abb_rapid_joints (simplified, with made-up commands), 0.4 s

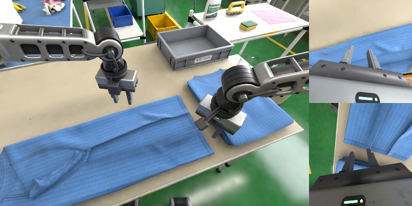R joints 100 47 -124 128 -101 65 -59, 323 -175 67, 0 0 -100, 63 78 0, 36. L joints 89 33 -103 102 -94 78 62, 426 111 93, 0 1 -100, -14 -99 -1, 40. Torso joints 421. Base. Head 0 53. Camera 114 0 486, 60 0 -80, 0 -100 0
T_ROB_R: MoveAbsJ [100.0,46.7,-123.9,127.8,-101.3,65.1,-59.4], v10, fine, tool0;
T_ROB_R: g_MoveTo 35.6;
T_ROB_L: MoveAbsJ [89.0,32.6,-102.5,102.0,-93.6,77.9,61.9], v10, fine, tool0;
T_ROB_L: g_MoveTo 39.9;
Set_torso [420.9];
Set_base [0.0,0.0,0.0];
Set_head [0.0,52.8];

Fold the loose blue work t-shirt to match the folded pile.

T_ROB_R: MoveAbsJ [100.2,46.4,-124.8,129.9,-102.8,64.8,-73.5], v30, fine, tool0;
T_ROB_L: MoveAbsJ [86.8,21.0,-101.1,91.2,-93.4,77.9,70.8], v200, fine, tool0;
Set_base [-0.1,0.0,0.0];
